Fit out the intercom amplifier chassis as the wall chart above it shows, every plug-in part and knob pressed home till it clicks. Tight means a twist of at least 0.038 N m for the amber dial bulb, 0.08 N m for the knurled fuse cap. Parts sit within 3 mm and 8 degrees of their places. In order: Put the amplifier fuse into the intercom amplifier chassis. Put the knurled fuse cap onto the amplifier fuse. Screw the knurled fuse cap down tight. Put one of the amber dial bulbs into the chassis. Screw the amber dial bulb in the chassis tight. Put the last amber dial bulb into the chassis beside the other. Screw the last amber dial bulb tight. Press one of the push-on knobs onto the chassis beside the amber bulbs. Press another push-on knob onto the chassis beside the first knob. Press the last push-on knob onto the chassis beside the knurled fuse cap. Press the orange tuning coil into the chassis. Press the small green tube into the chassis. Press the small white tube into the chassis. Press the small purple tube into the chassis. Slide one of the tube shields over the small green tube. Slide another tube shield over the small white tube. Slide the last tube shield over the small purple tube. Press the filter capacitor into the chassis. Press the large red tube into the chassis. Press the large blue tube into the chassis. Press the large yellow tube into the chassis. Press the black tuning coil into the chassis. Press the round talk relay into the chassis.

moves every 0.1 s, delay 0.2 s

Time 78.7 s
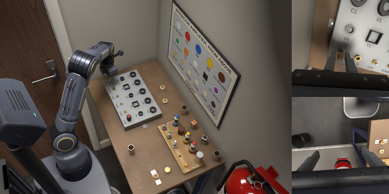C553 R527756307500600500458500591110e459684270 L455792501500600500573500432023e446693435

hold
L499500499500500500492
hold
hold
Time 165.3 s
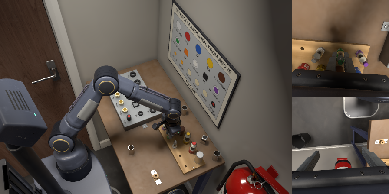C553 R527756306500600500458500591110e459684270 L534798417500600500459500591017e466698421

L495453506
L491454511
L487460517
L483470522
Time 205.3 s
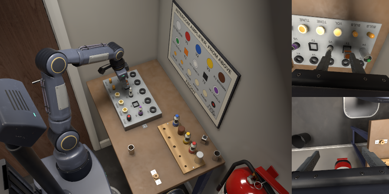C553 R527756306500600500458500591110e459684270 L476777477509599505458499591047e416684430

L507507445499500502500
L507507446
L508507446498500501500
L507507446498500501500
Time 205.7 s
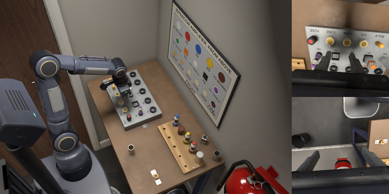C553 R527756306500600500458500591110e459684270 L479780455507600504459499591047e412683426

L507507445498500502500
L507507447499500502500
L508508445499500502500
L507508447
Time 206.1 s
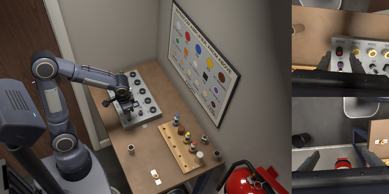C553 R527756306500600500458500591110e459684270 L482783432504600503458499591047e414683425

L507508447498500501500
L507508448498500501500
L506508456498500502500
L505508463
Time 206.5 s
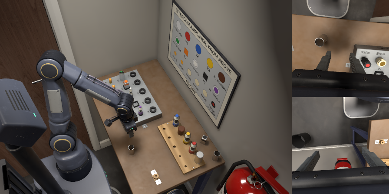C553 R527756306500600500458500591110e459684270 L486787410502600502458499591047e422683425

L503507475499500501500
L501507486
L500506494
hold
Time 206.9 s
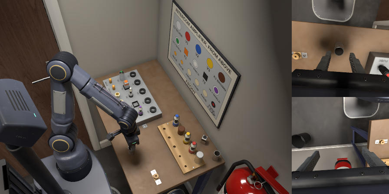C553 R527756306500600500458500591110e459684270 L487790399500600501458499591047e431683423

hold
hold
hold
hold
L499500501
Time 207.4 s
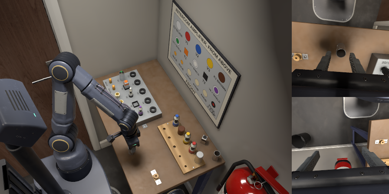C553 R527756306500600500458500591110e459684270 L487791398500600500459500591047e431683423

hold
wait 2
L499502501
L499507501
L499514501
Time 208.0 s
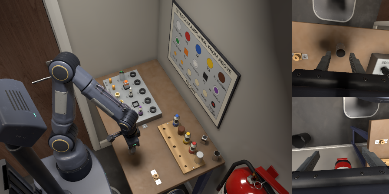C553 R527756306500600500458500591110e459684270 L487791399500600500459500591047e432683423

L499519501
L499519500
L499517500
L499512500
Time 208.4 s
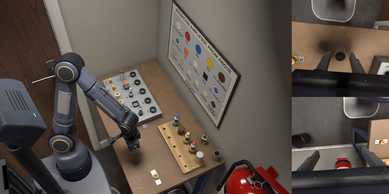C553 R527756306500600500458500591110e459684270 L487799399500600500458500591047e437685423

L498507500
hold
L499501500
hold
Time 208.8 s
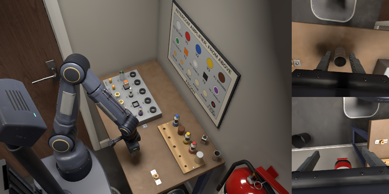C553 R527756306500600500458500591110e459684270 L487802399500600500459500591047e440685423

L499499500500500500460
L499499500500500500460
L499499500500500500460
L499500500500500500461
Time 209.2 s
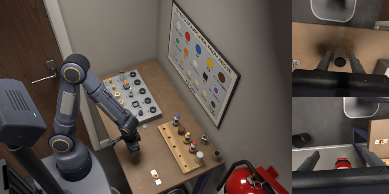C553 R527756306500600500458500591110e459684270 L487802399500600500459500591039e440685423

hold
hold
L499497500
L499491500
L499482502
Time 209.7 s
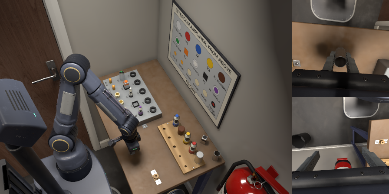C553 R527756306500600500458500591110e459684270 L487802399500600500459500591027e440685423

L498472507
L498466514
L498464522
L498467530
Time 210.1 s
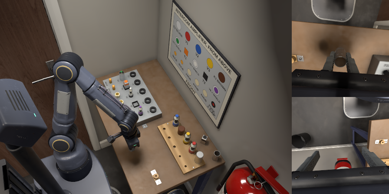C553 R527756306500600500458500591110e459684270 L487792402500600500459500591027e430683424

L498470539
L497473545
L497477548
L497480550
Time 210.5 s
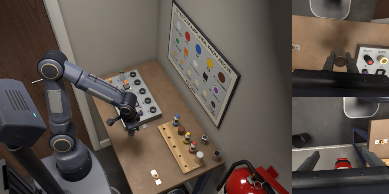C553 R527756306500600500458500591110e459684270 L487779417500600500459500591027e418682425

L497484551
L497485552
L497486553
L497486553
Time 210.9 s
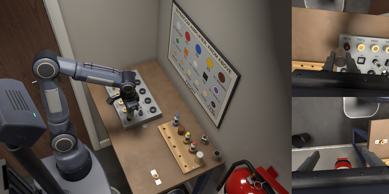C553 R527756306500600500458500591110e459684270 L486772438500600500459500591027e415683426

L497487553
L497488551
L497491549
L497495545
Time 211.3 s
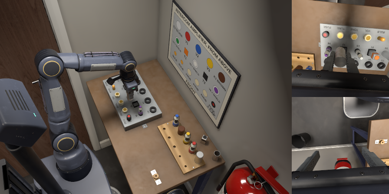C553 R527756306500600500458500591110e459684270 L485766460500600500459500591027e418684428

L498500537
L498504525
L499507513
L499506503
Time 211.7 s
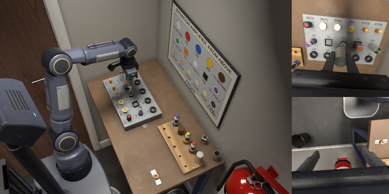C553 R527756307500600500458500591110e459684270 L484766476500600500459500591027e423686433

hold
hold
hold
hold
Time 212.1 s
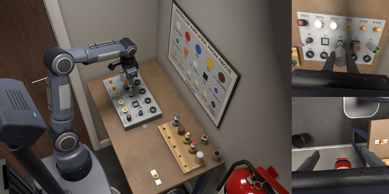C553 R527756306500600500458500591110e459684270 L484768477500600500459500591027e423686433

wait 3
L500505499
L500511499
L499517499
L499520499
L499522499
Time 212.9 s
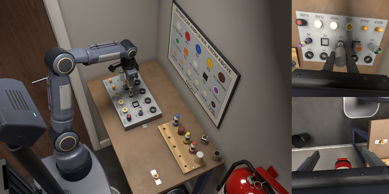C553 R527756306500600500458500591110e459684270 L485772477500600500459500591027e425687434

L499521499
L499521499
L499521500
L499518500
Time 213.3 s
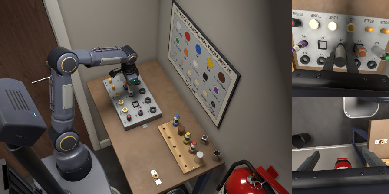C553 R527756306500600500458500591110e459684270 L485782477500600500459500591027e427688436

L499513500
L499507499
hold
hold
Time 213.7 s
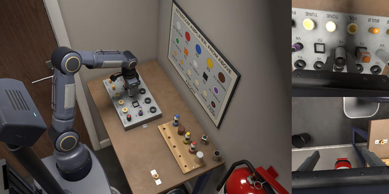C553 R527756307500600500458500591110e459684270 L485788477500600500459500591027e429689438

hold
L499500500
L499503500
L500505500
L500504500
L500503501
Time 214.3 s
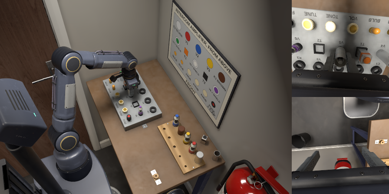C553 R527756306500600500458500591110e459684270 L484789477500600500459500591027e430690438

L499502501
L498501501
L497499499
L497499498
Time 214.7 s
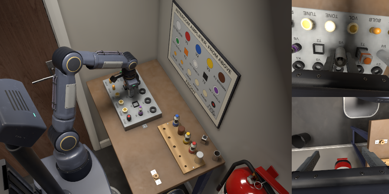C553 R527756306500600500458500591110e459684270 L485789477500600500459500591027e430690438

L498501498
L499501497
L500502497
L501501499
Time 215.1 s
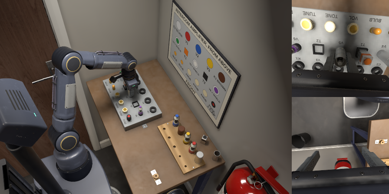C553 R527756306500600500458500591110e459684270 L484790477501600501458500591027e430690438

L501500500
L500500501
L498500501
hold
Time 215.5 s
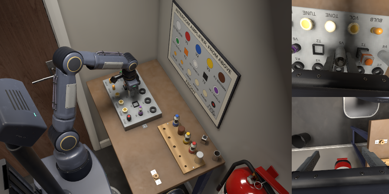C553 R527756307500600500458500591110e459684270 L485790477500600500458500591027e431690438

L498501499
hold
L499502499
hold
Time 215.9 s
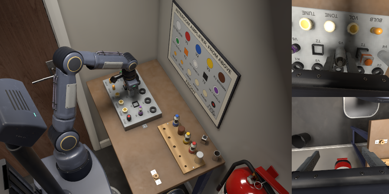C553 R527756306500600500458500591110e459684270 L484791477500600500459500591027e430690438

hold
hold
L499499500500500500513
hold
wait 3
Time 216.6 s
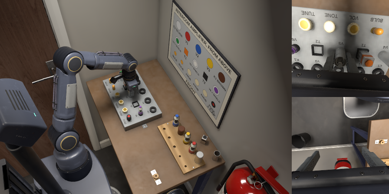C553 R527756306500600500458500591110e459684270 L484791477500600500459500591027e431690439

hold
L499496499
L499491499
L500481499
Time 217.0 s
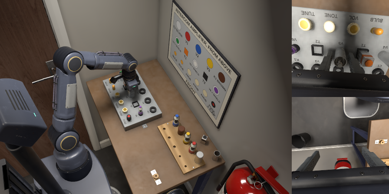C553 R527756306500600500458500591110e459684270 L484791477500600500459500591040e430690438

L500470499
L502465497500500499500
L506467495501500498500
L514475488502500497507
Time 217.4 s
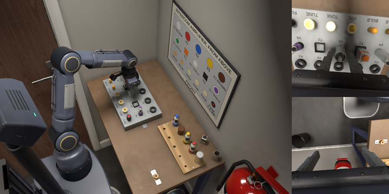C553 R527756307500600500458500591110e459684270 L485782477500600500458500591040e427688436

L524482480502500496500
L533488472502500495500
L539494467502500495500
L542499464502500496500
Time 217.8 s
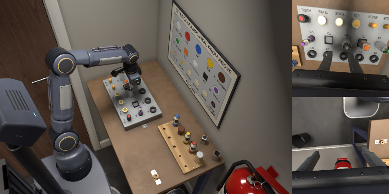C553 R527756306500600500458500591110e459684270 L492772471505600503458500591040e426686433

L543502463502500496500
L543504464502500495500
L542505464502500495500
L543505464502501495500
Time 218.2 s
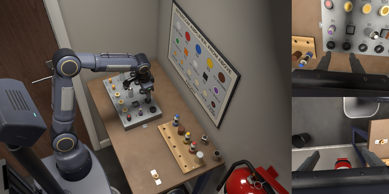C553 R527756306500600500458500591110e459684270 L510772457511599506458499591047e434687431

L543505464502501495500
L543505464502500495500
L543505464502500495500
L542505464501500495500
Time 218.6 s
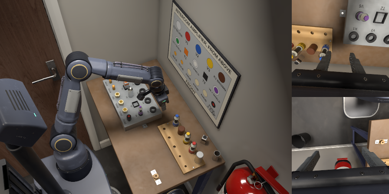C553 R527756306500600500458500591110e459684270 L528775441517598509459499591047e447690428

L542506464502500495500
L542505465502500495500
L543505465502500495500
L542505465502500495500
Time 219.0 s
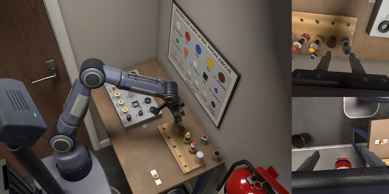C553 R527756306500600500458500591110e459684270 L546777426524596511458499591047e461694421

L541505465502500495500
L542505465502500495500
L542506466502500495500
L540508467502500495500
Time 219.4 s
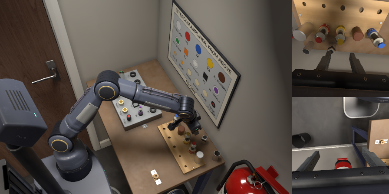C553 R527756306500600500458500591110e459684270 L565780411530594514458499591047e475702410

L540510467502500495500
L535511471502501495500
L528513478502501495500
L518513486501500495500
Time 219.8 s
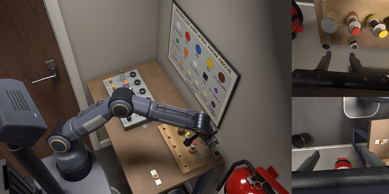C553 R527756306500600500458500591110e459684270 L582784397535592517458499591047e487715399

L508511494
L502507498500500498500
hold
hold
